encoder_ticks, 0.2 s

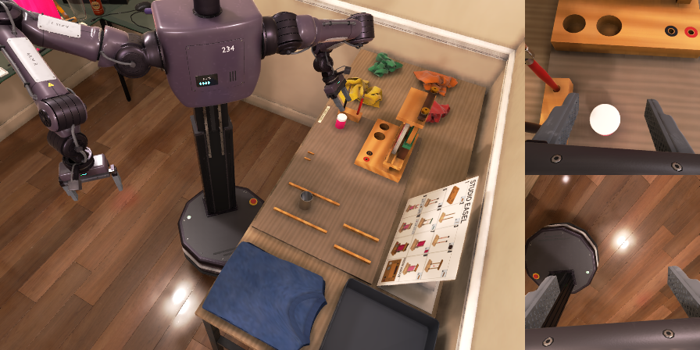R joints 11 118 -19 129 -68 17 125, 321 -400 1158, 0 0 -100, 0 -100 0, 110. L joints -37 80 -101 87 83 -30 -63, -47 596 936, 47 45 -76, 67 -74 -3, 67. Torso joints 900. Base. Camera 999 -154 2000, -57 21 -80, 30 95 3
2178,3389,1831,3518,1279,2244,3469,110,1627,2957,896,3032,2994,1711,1327,67,900,0,0,2048

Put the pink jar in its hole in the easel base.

2181,3390,1830,3519,1280,2244,3469,110,1474,2859,1092,2955,2999,1729,1307,67,900,0,0,2048
